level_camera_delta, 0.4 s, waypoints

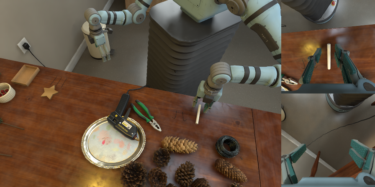R -224 714 732, 0 100 0, 52 0 -86, 120. L 273 691 377, 0 100 0, 95 0 -32, 41. Camera 723, 0 84 54, 100 0 0

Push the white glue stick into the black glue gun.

R500500500 L500509500500500500486
